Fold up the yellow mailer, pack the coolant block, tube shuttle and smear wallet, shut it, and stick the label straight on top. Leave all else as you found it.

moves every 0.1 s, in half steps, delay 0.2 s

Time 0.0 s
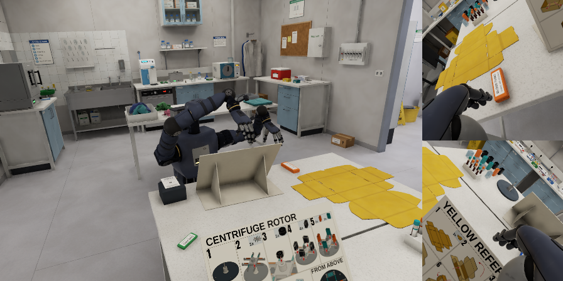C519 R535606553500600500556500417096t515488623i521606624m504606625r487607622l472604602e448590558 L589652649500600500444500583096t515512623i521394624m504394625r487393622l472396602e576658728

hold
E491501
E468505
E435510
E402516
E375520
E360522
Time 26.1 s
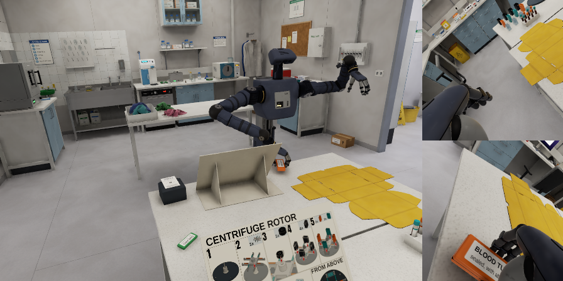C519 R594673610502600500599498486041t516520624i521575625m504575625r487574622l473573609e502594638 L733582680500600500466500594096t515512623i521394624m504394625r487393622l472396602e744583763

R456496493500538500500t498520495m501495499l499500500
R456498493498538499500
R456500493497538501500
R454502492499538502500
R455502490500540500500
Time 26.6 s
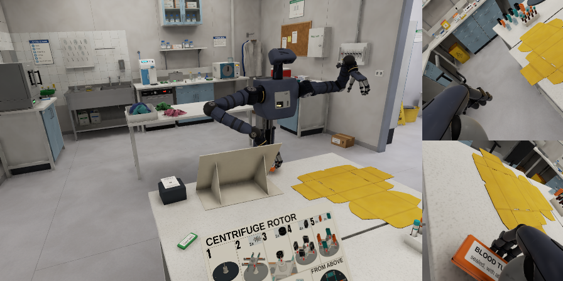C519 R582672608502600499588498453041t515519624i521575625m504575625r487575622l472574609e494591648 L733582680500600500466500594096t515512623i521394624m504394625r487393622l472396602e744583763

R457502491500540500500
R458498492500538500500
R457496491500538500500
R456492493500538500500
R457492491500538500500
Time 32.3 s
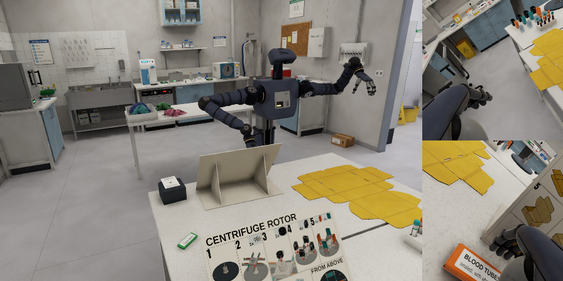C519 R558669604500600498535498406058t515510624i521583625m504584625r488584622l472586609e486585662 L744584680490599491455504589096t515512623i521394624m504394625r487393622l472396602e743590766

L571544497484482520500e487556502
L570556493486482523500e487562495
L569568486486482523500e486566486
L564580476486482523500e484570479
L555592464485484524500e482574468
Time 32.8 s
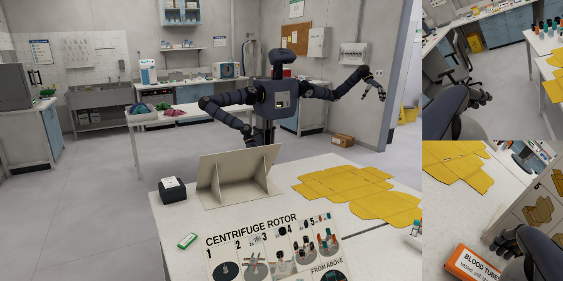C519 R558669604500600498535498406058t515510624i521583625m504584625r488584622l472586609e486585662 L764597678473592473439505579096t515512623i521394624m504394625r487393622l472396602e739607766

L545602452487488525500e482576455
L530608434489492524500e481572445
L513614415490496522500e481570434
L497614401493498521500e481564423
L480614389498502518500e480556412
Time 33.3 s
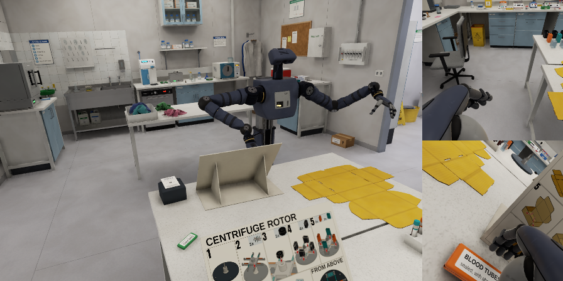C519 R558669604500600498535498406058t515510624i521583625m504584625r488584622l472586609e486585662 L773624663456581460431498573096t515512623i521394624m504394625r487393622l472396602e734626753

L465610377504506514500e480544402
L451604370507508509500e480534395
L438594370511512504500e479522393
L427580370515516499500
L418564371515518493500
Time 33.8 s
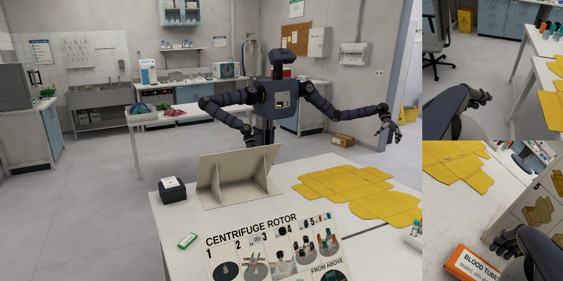C519 R558669604500600498535498406058t515510624i521583625m504584625r488584622l472586609e486585662 L765650634444575466436487576096t515512623i521394624m504394625r487393622l472396602e730635732

L414548376514520486500
L415534385513522481500e476480400
L422520396512522479500e478470405
L429508407511520476500e478464414
L436498416510518472500e476462419
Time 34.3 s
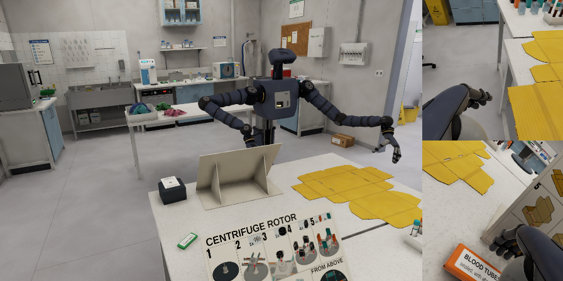C519 R558669604500600498535498406058t515510624i521583625m504584625r488584622l472586609e486585662 L742665599449585489452482586096t515512623i521394624m504394625r487393622l472396602e723632698

L446490426508518471500e475460427
L457484436508516471500e477458434
L467478444506514472500e480458444
L474476453503512473500e480462455
L481476464502510475500e483468464
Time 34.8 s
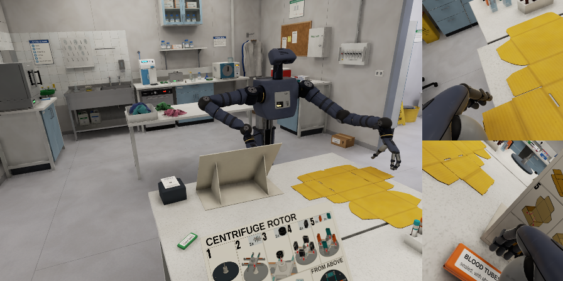C519 R558669604500600498535498406058t515510624i521583625m504584625r488584622l472586609e486585662 L729663580471596504462485591096t515512623i521394624m504394625r487393622l472396602e717621679

L487478470503508480500e485468469
L492482476502506484500
L495484483500504487500
L497490490
L499496497501502498500
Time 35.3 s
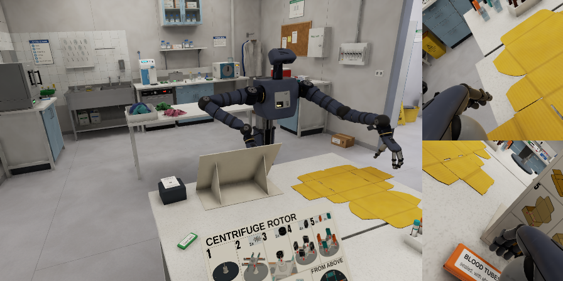C519 R558669604500600498535498406058t515510624i521583625m504584625r488584622l472586609e486585662 L727658573488599507466489593096t515512623i521394624m504394625r487393622l472396602e714614672

hold
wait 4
L499500502
hold
hold
hold
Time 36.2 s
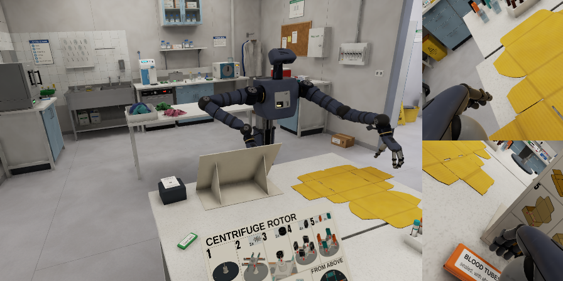C519 R558669604500600498535498406058t515510624i521583625m504584625r488584622l472586609e486585662 L726657573490599508467489594096t515512623i521394624m504394625r487393622l472396602e713613671

R543492498t500498500i500502500m500502500r500502500l500502500 L499522504498500499500t500498500i500501500m500501500r500503500l500502501
R585486494502500501500t500496500i500504500m500504500r500504500l500504500 L497544508t500490503i500505502m500503501r500505500l500503502
R602484481504500501500e548540417 L501560503t500494502i500504501m500501500
R599486467t500497500i500503500m500503500r500503500l500502500e560536413 L505556493t500499501m500504500
R592488450502500501500t500497500i500503500m500502500r500503500l500502499e566530415 L500536494
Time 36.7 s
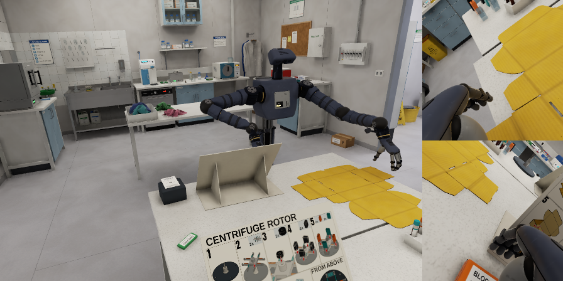C519 R572667602500600499535499406065t515507624i521587625m504587625r488587622l472590609e492591651 L726665573490599507467490594093t515505625i521398625m504396626r488398622l472398604e712617672

R581494439503500499500t500496500i500503500m500503500r500504500l500502499e569528425 L499512497
R570496427503500499500i500503500m500503500l500503499e566518434
R562500420503500499500t500497500i500503500m500504500r500503500l500505498
R559502412503502497500t500497500i500503500r500503500l499505498
R555508411503502497500t500496500i500503500m500503500r500503500l499505498
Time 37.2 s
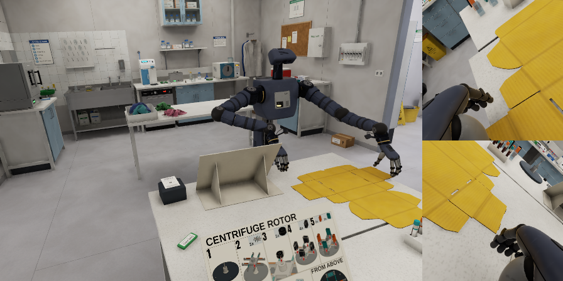C519 R593665585500600502535502406074t515502624i521591625m504591625r487592622l473592608e509597632 L726669573490599507467490594094t515508624i521399625m504399626r488398622l472399604e710617671

R551512410503500499500i500503500m500503500r500503500
R549512409504500499500t500496500i500504500m500504500r500504500l500505498e577508457
R551508410504500499500e582504459
R553504411503500499500t500497500i500503500m500504500r500503500l500504498e587502463
R555502411503500497500i500502500
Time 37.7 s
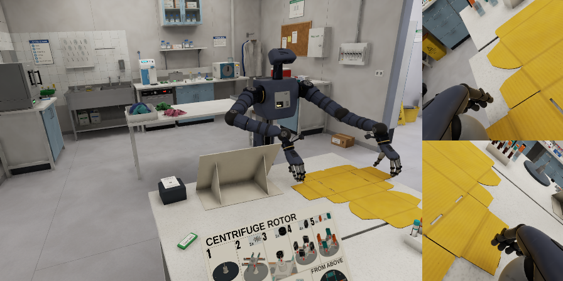C519 R606668564501600507534506406084t515497624i521596626m504596625r487597622l473596606e525600622 L726670573490599507467490594094t515508624i521399625m504399626r488398622l472399604e710617671

R554498413505502498500t500497500i500503500m500504500r500504500l499503498 L500500500502500501500
R550504420
R543508426503502499500
R533510444
R516506472
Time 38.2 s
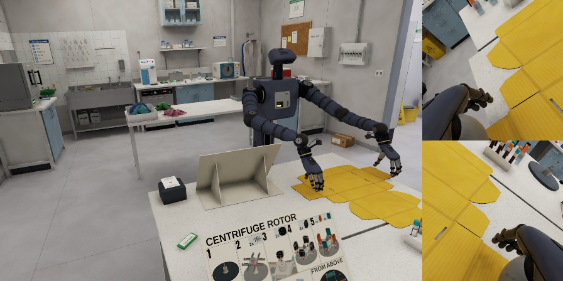C519 R621669539503599512534511406093t514493624i521601625m504601625r487602622l473598606e558602614 L726670572490599508467490594094t515508624i521399625m504399626r488398622l472399604e710617671

hold
hold
hold
R498500499
R500502500 L500502500
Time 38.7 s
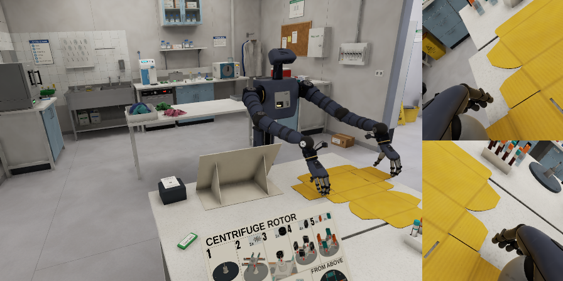C519 R624669536503599512533510406093t514493624i521601625m504601625r487602622l473597606e565603614 L726670573490599508467489594094t515508624i521399625m504399626r488398622l472399604e710617671

R497514503 L497514503
R492530506 L492528506
R490534505 L492532504
R494526504 L497526503
R499520504 L499522504
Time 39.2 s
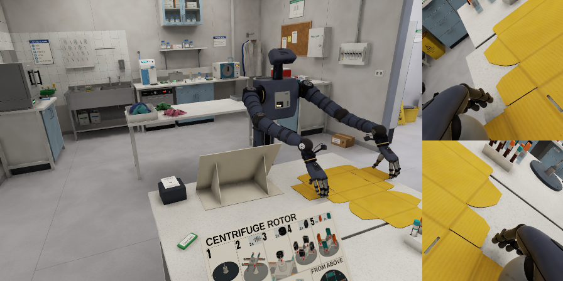C519 R622674537503599512533510406093t514493624i521601625m504601625r487602622l473597606e564604615 L725674573490599508467489594094t515508624i521399625m504399626r488398622l472399604e709618671

R501518504 L499518504
R499512504 L499512504
R499510502 L499510504
Rm501499500 L499510502
L500510500
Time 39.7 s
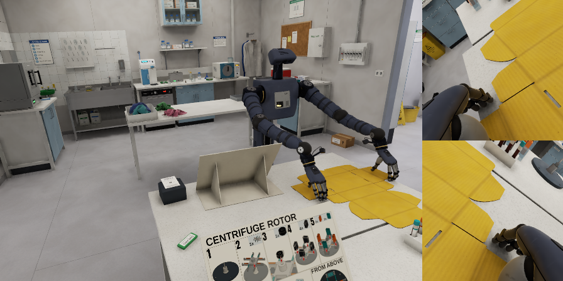C519 R622678537503599511533509406093t514493624i521601625m504602625r487602622l473597606e564607615 L725677574490599507467490594094t515508624i521399625m504398625r488398622l472399604e708620672

hold
hold
R498506506 L498508506
R498504512m500499501 L496506511m500501501
R497504516 L495506515
R493502521 L493504521m501504501
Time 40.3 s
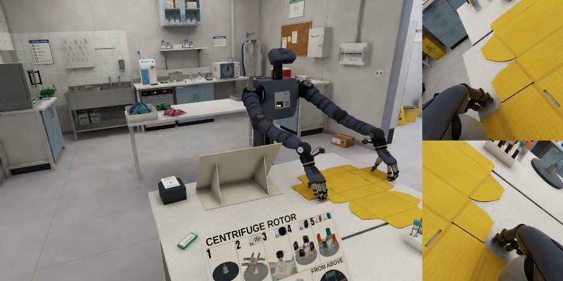C519 R622678538503599511533509406094t514493624i521601625m504603625r487602622l473597606e562607615 L725677574491599506467491594095t515508624i521399625m504396625r488398622l472399604e709621673

R490504528e466492499 L492504529
R488504534m500496501 L490506535m500505501
R485504541 L487506542
R482504551 L482506551
R477504560 L479506560m500505500
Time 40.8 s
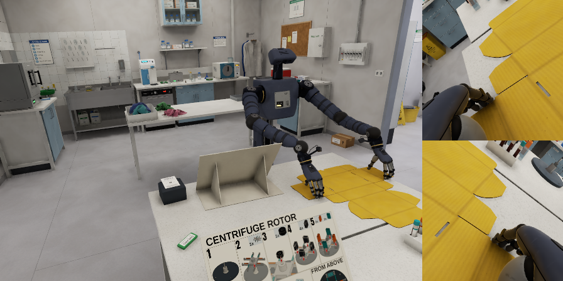C519 R619678545503599511533509406093t514493624i521601625m504602625r487602622l473597606e552606616 L722677582491599506467491594094t515507624i521399625m504397625r488398622l472399604e714627682

R474504567 L476506568e531526562
R474504574 L475506572e532522566
R473504577m500497500 L473504575
R472504579e440492519 L472504579503498503500
R471504581 L471504583
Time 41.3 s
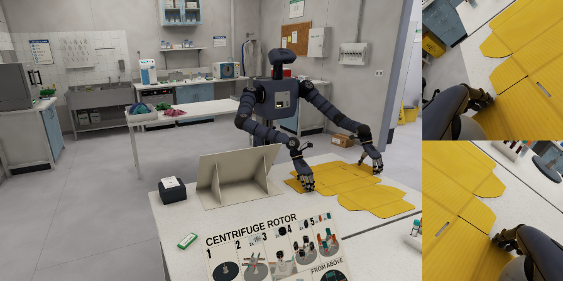C519 R613678562503599510533509406093t514493624i521601625m504601625r487602622l473597606e536605619 L716678598491599506467491594093t515507624i521399625m504400625r488398622l472399604e721634698

R469504582 L470504585m499502501
R468504584 L470504585m499501501
R471504583504498501500 L471506583
R471504581m500499501 L471506581
R472504579e459496526 L472506579
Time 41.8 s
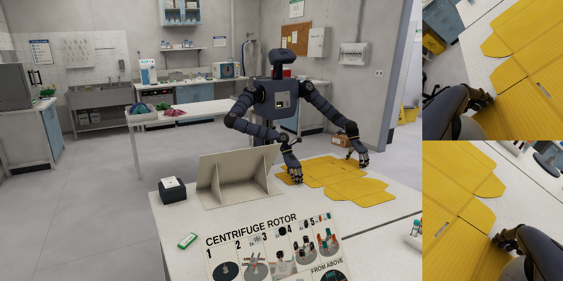C519 R606678581503599511534509406092t514493624i521601625m504600625r487602622l473597606e524604624 L709677618490599506466491594093t515507624i521399625m504399625r488398622l472399604e726637714

R473504575m500500501e462494525 L473506577
R475504570e467494522 L475506572
R477506564m500499500e469496521 L477506566
R480506557 L479506558504500501500m501503501
R482506551 L481506553
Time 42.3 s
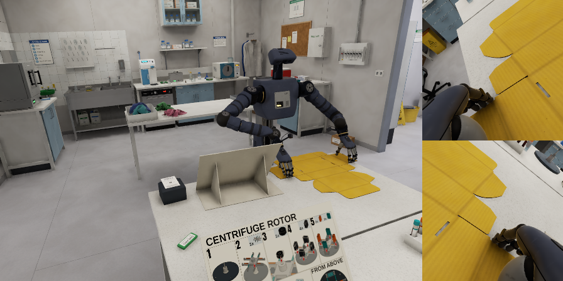C519 R599677600503599511534509406093t514493624i521601625m504602626r487602622l473597606e513604631 L702677637490599505466491594094t515507624i521399625m503398625r488398622l472399604e729637730

R484504545 L483506547
R486504540 L485506541
R489504530m500497500 L488506534
R491500518 L491504525m500504500
R497484508 L495496513
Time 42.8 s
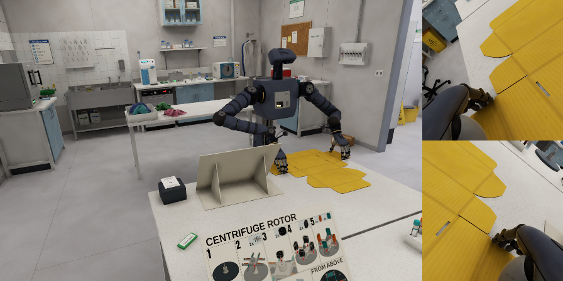C519 R595677612503599511534509406093t514493624i521601625m504602625r487602622l473597606e508604636 L698677649490599505466492594094t515507624i521399625m504398625r488398622l472399604e731634741

R501468498 L499484504e509490493
R503462492m500500501 L502466494e512488485
R502470494m500501500 L503458492m500498500e510488482
R501484498 L502470494
Rm500501500
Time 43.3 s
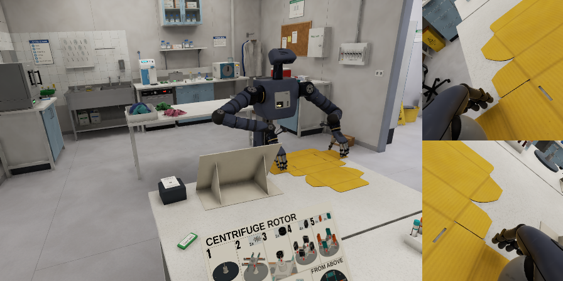C519 R595671612503599512534510407092t514493624i521601625m504600626r487602622l473598606e506601636 L697673650490599507466490593092t515507624i521399625m504402625r488398622l472399604e733632741

Lm500499500
hold
B499500500
B491500500
B476500499
B461500499
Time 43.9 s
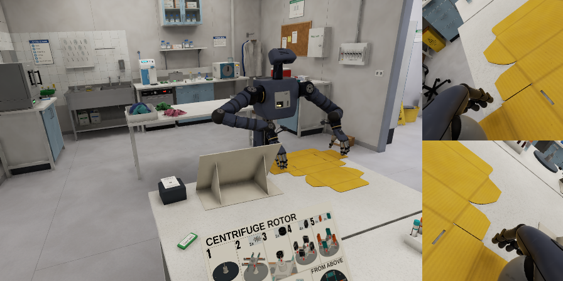C519 R594670613503599512534511407093t514493624i521601625m504601626r487602622l473598606e505600637 L697670650490599507466490593093t515507624i521399625m504399625r488398622l472399604e733631741

B451500499
R497494508 B447500500
B451500500
B461500500
B476500499
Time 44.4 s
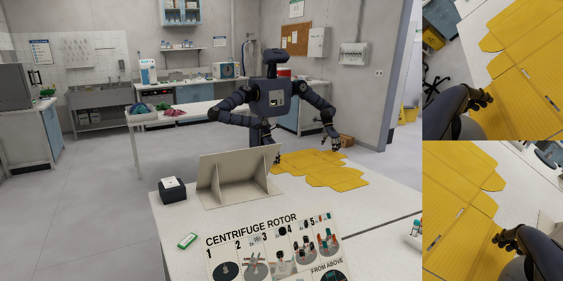C519 R586670635503599512534511407093t514493624i521601625m504601626r487602622l473598606e497600660 L689670672490599507466490594093t515507624i521399625m504399625r488398622l472399604e725631763

hold
hold
hold
hold
hold
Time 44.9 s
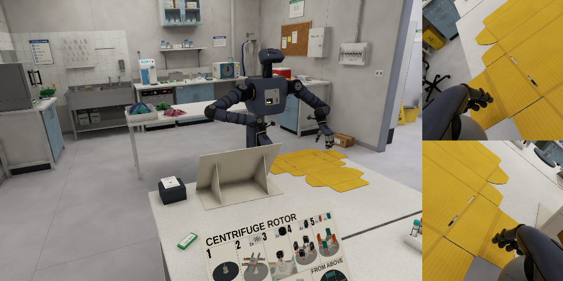C519 R583670642503599512534510406093t514493624i521601625m504601626r487602622l473598606e495600666 L686670680490599507466490594093t515507624i521399625m504399625r488398622l472399604e723631769

hold
hold
hold
R501476496 L501480490
R502454494498498499500t501501500i500499500r500498500l500502499 L500464481500504500500
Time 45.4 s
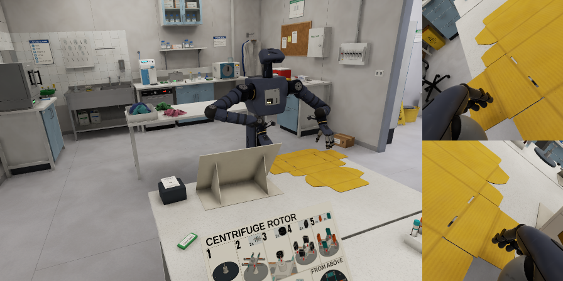C519 R584670642503599512534511407093t514493624i521601625m504601626r487602622l473598606e495600666 L686670679490599507466490594093t515507624i521399625m504399625r488398622l472399604e723631769

R504464495494496498500t501506501i500497501m500499500 L491472471498512499500
R505490498492492497500t500504500i500497500m500497500l499500500 L478492465498518499500t500501500i500499500m500499500r500499500
R506502500489488496500t500503501i500499500m500499500r500497500l499500500 L466500458497524501500
R506502500486486493500t500508501i500496500m500498500r500494500l500498501 L458502456497530501500t500501500m500498500l500499500
R508502503484484492500t500502500i500497500m500495500r500496500 L458502458497534501500
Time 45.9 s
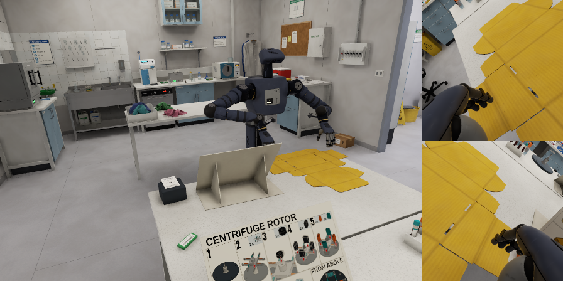C519 R584664641504600509537507407087t515497625i521598626m504600626r487600622l473597606e494598667 L684665674490599507473491596094t515508624i521398625m504399625r488398622l472399604e722632762

R509502503482484492500r500496500l500498501 L456502461496536501500t500501500i500499500r500499500
R511500504482482492500t500499499i500498500m500495500r500496500 L458504464496536501500
R511500504482482492500t500501499i500497499m500495499r500496500l500496502 L458504462496536501500m500499500r500499500l500498499
R513500505482482492500t500503500m500495500r500496500 L460504463496536501500r500499500
R513502507482482490500t500504500i500497500m500495500r500496500l500496501 L462506463496536501500t500501500i500498500m500499500r500499500l500498499
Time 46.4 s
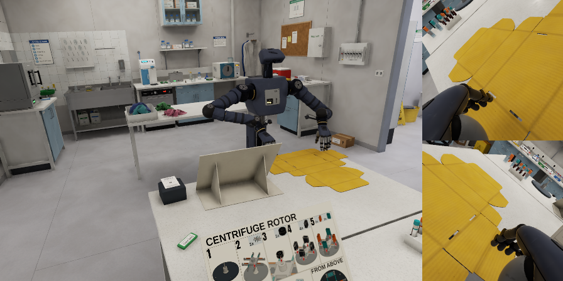C519 R587664641510599495550491414079t515500625i521594626m504594625r487593622l473594607e491599670 L673666663492599508504493600096t515510624i521397625m504397625r487397622l472400604e719635750

R512500508482482490500t500504500i500494500m500495500r500496500l500497501 L464506462496538501500
R514500509482482490500t500504500m500495500r500496500l500496500 L464506462496538501500t500501500m500499500r500499500l500499499
R515500512481482487500t500504500i500495500m500496500r500496500 L466506463496536501500i500499500
R514500513481482487500t500504500i500495500m500496500r500495500l500496500 L469506462497536501500t500501500i500499500m500499500r500499500l500498499
R516500516482480485500t500504500 L470508460497538501500
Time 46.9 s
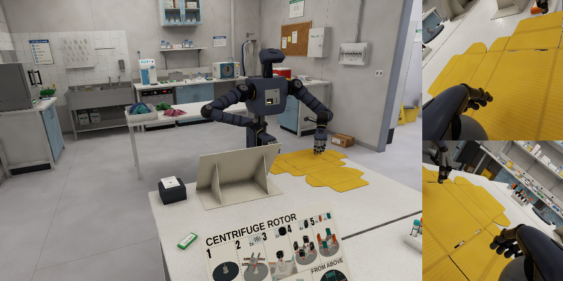C519 R591664642521596481562472427065t515506625i521586625m504586625r488587622l473588609e488601674 L663668652495600507538496592096t515510624i521396625m504396626r487395622l472398603e715636739

R517500519482480485500t500504500i500497500m500497500r500497500l499497500 L471508456496538501500t500501500i500499500m500499500r500499500
R515504524483480483500t500504500i500498500 L473512457496536501500m500499500
R515504529483478481500t500504500i500497500 L477512458496534501500t500501500m500499500r500499500
R518510538485476478500t500502500i500499500e498522518 L480512466496528501500
R524516547485476476500 L486512474497520501500
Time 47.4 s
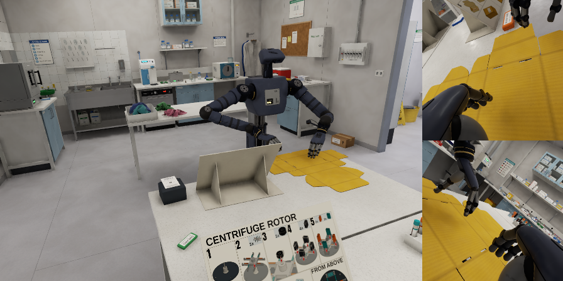C519 R596664647537588471569452445054t515512625i521581625m504581625r488581622l472582609e486604678 L655670641496600505567499574096t515511623i521395625m504395626r487394622l472396602e709634725

R531522557486474474500 L493512485500510500500
R534526565488474475500 L496512494498504499500
R539532569488476475500 L498516499
R545536566489478477500 L500524500500500500500
R545538547492486487500 L502528501
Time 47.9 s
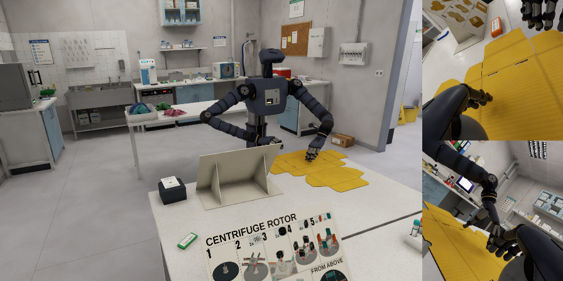C519 R604669662564572472565430470051t515514625i521580625m504581625r488581622l472582609e488617684 L652674635497600504578500562096t515512623i521396625m504394626r487393622l472396602e704634718

R543540522496496494500 L500528500
R540538501499504497500 L500524500
R536534489500506500500 L501526503
R527520478501508503500e526524492 L501526503m499498500
R517506474e515510493 Lm499497501
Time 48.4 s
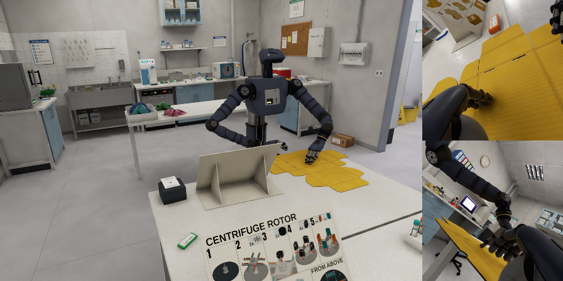C519 R616679670572564472560423477051t515514625i521580625m504581625r488581622l472582609e498630684 L652678635496600502578502562096t515512623i521396625m505396625r487393622l472396602e703636720

R507500481502504501500e505502498 L502524501
hold
Lm498496501
R501500496
R502498494 Lm498495501
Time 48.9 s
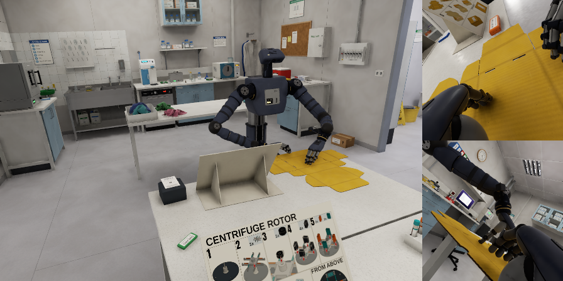C519 R619681666570565470560424474051t515514625i521580625m504581625r488581622l472582609e500631683 L652679635495600501578503562096t515513623i521396625m505396625r487393622l472396602e703636720

R505488487501502504500 Lt500499500
R507474481502506507500
R507464481505510510500 Lt501498500m498494501
R508456484507514511500 Lt501498501
R508454484506514513500t498503500
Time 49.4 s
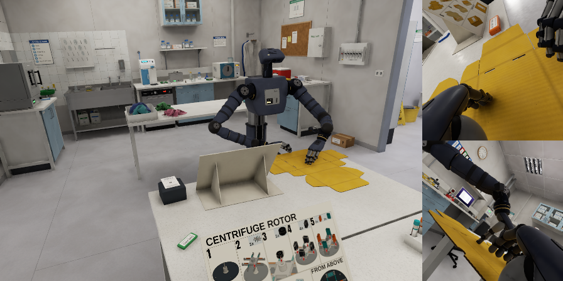C519 R619678665568567469561426473053t516512625i521580625m504581625r488581622l472582609e499631683 L652679635495600501578503562096t515513623i521396625m504393625r487393622l472396602e703636720

R511454481506514513500 Lm500501501
R512458472508514513500t498506500 Lt501497501m500501501
R513464469508512513500 Lt500496501m500502501
R515468463508512513500t498507499 Lm500503502
R516472459508512513500t499508499e531482454
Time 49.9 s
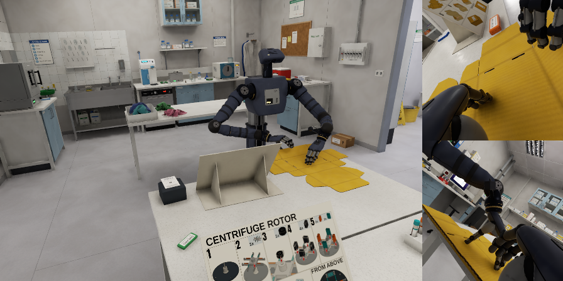C519 R621667661556575466564434460055t515509625i521580625m504581625r488581622l472582609e500629679 L651678634496600502578502563096t515514623i521396625m503390625r487393622l472396602e703635719

R518478455509512512500e533484454 Lm500504502
R518484453507512511500t498510499e532488463 Lt500495502m501505502
R517490451506512508500t498511500e530492470 Lm501506502
R518494449502512505500t498512500e528494474
R518500449501510503500 Lm501507502
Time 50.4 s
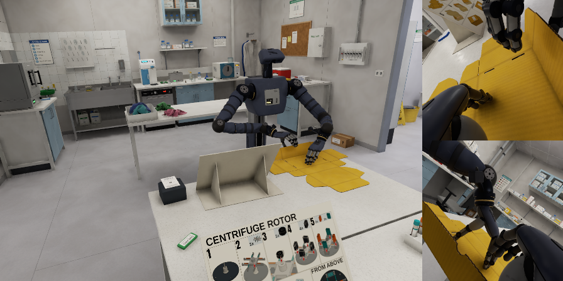C519 R624661651544583466566445449056t515509624i521580625m504581625r488581622l472582609e507625669 L652679634496600502578503563096t515513622i521396625m503390625r487393622l472396602e703636719

R518506449500508500500t498511499 Lt500495501m501508502
R515514452500508500500 Lm501509502
R511516462 Lm501510502
R500504494498500499500
R488490528498494499500t498505499 Lm502511502
